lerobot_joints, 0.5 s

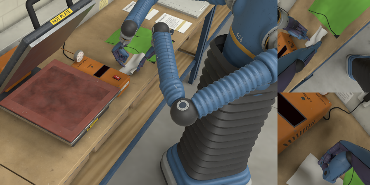R joints 53 58 -68 118 -123 92 -77, 573 -282 874, -29 31 -91, 62 -66 -42, 0, tips 22 47 90, 15 42 142, 7 34 80, -9 31 71. L joints 68 12 -83 115 67 -98 55, 415 -142 944, -39 37 -84, -61 58 54, 31, tips 62 -120 84, 27 -161 111, 4 -172 117, -18 -163 112. Torso joints 457. Camera 1073 1242 2157, -27 -68 -68, -95 28 11
{"right_j1.pos": 53.4, "right_j2.pos": 57.9, "right_j3.pos": -68.1, "right_j4.pos": 118.0, "right_j5.pos": -123.1, "right_j6.pos": 92.4, "right_j7.pos": -77.2, "right_grip.pos": 0, "right_thumb_x.pos": 22.1, "right_thumb_y.pos": 47.0, "right_thumb_z.pos": 90.2, "right_index_x.pos": 15.4, "right_index_y.pos": 41.8, "right_index_z.pos": 142.0, "right_middle_x.pos": 6.6, "right_middle_y.pos": 34.5, "right_middle_z.pos": 80.3, "right_ring_x.pos": -8.6, "right_ring_y.pos": 31.1, "right_ring_z.pos": 70.6, "left_j1.pos": 67.6, "left_j2.pos": 12.4, "left_j3.pos": -83.3, "left_j4.pos": 115.2, "left_j5.pos": 66.6, "left_j6.pos": -98.1, "left_j7.pos": 55.5, "left_grip.pos": 26, "left_thumb_x.pos": 61.6, "left_thumb_y.pos": -120.5, "left_thumb_z.pos": 83.8, "left_index_x.pos": 27.0, "left_index_y.pos": -160.6, "left_index_z.pos": 110.8, "left_middle_x.pos": 4.4, "left_middle_y.pos": -171.8, "left_middle_z.pos": 117.1, "left_ring_x.pos": -18.4, "left_ring_y.pos": -162.7, "left_ring_z.pos": 111.8, "t1.pos": 457.2}

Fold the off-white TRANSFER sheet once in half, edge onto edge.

{"right_j1.pos": 53.3, "right_j2.pos": 57.9, "right_j3.pos": -68.2, "right_j4.pos": 117.9, "right_j5.pos": -123.2, "right_j6.pos": 92.3, "right_j7.pos": -77.2, "right_grip.pos": 0, "right_thumb_x.pos": 22.3, "right_thumb_y.pos": 47.6, "right_thumb_z.pos": 90.7, "right_index_x.pos": 13.5, "right_index_y.pos": 51.3, "right_index_z.pos": 145.2, "right_middle_x.pos": 6.6, "right_middle_y.pos": 34.5, "right_middle_z.pos": 80.2, "right_ring_x.pos": -8.6, "right_ring_y.pos": 31.1, "right_ring_z.pos": 70.5, "left_j1.pos": 67.7, "left_j2.pos": 12.5, "left_j3.pos": -83.0, "left_j4.pos": 116.5, "left_j5.pos": 67.1, "left_j6.pos": -98.8, "left_j7.pos": 56.5, "left_grip.pos": 27, "left_thumb_x.pos": 61.7, "left_thumb_y.pos": -120.5, "left_thumb_z.pos": 83.8, "left_index_x.pos": 26.9, "left_index_y.pos": -160.9, "left_index_z.pos": 110.6, "left_middle_x.pos": 4.5, "left_middle_y.pos": -171.9, "left_middle_z.pos": 117.0, "left_ring_x.pos": -18.5, "left_ring_y.pos": -163.1, "left_ring_z.pos": 111.4, "t1.pos": 457.1}
